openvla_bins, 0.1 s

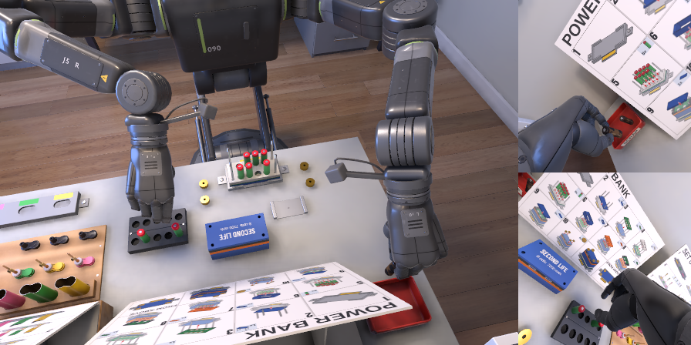R -179 71 620, -13 63 76, 19 77 -61, 10, tips 15 29 125, 15 65 125, 6 44 75, -10 40 66, -21 39 60. L 237 156 555, 20 59 78, -3 -79 61, 2, tips 15 -34 124, 16 -59 125, 7 -45 63, -10 -42 56, -22 -42 51. Base. Camera 669, -3 -58 -82

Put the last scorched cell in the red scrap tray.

128 128 128 128 128 128 28 128 128 128 128 128 128 128 128 128 128 128 128 128 128 128 133 132 126 129 127 125 0 128 128 128 128 128 128 128 128 128 128 128 128 128 128 128 128 128 128
